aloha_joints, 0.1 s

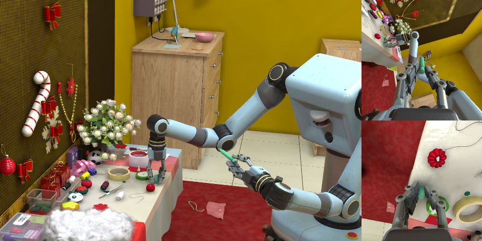R joints 58 22 82 20 -113 -70, 627 -399 12, 0 -1 -100, 91 -41 0, 13. L joints 46 -5 94 94 -89 5, 570 -17 218, -4 -99 16, -28 17 95, 14. Torso joints 10. Camera 1718 1274 883, -56 -78 -30, -82 57 4
[0.796, -0.091, 1.642, 1.646, -1.550, 0.095, 0.14, 1.009, 0.383, 1.433, 0.346, -1.967, -1.213, 0.12, 0.010]

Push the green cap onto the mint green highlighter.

[0.796, -0.091, 1.642, 1.646, -1.550, 0.095, 0.00, 1.004, 0.387, 1.444, 0.355, -1.964, -1.208, 0.00, 0.010]
